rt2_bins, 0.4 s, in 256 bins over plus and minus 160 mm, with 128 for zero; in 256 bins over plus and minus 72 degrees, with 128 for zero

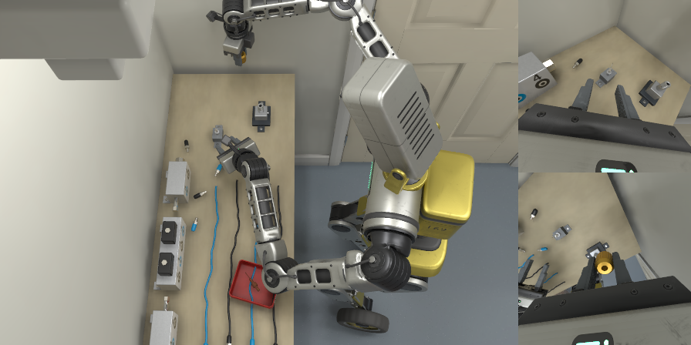R 531 -354 236, -1 0 -100, -13 -99 0, 29. L 532 -116 117, 59 -55 -59, -69 -73 0, 40. Base. Camera 210 546 1559, 13 -38 -92, -98 -21 -5

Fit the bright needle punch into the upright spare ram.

0 128 128 128 128 128 128 253 152 91 100 126 126 128 161 128 128 128
